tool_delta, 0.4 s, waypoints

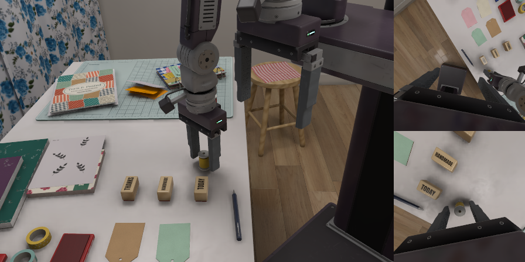R -15 526 671, 0 100 0, -65 0 76, 58. L 102 290 500, 0 100 0, -65 0 76, 110. Camera 554, -4 55 83, 100 6 0

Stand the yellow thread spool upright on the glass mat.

R500501500500500500442 L500500500
